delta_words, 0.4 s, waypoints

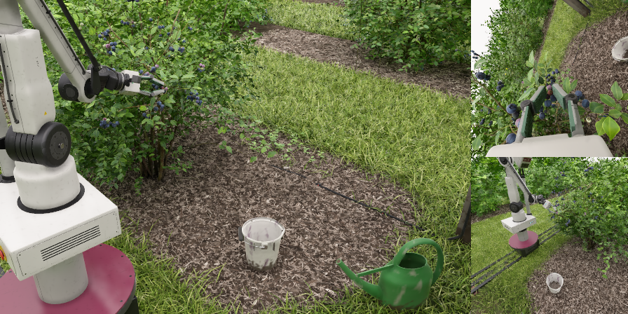R -283 537 1562, 77 33 55, 7 81 -58, 15. Camera 1335, 0 47 88, 100 0 0

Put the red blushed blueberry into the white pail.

R right 9 down 4 away 5 tipaway 0
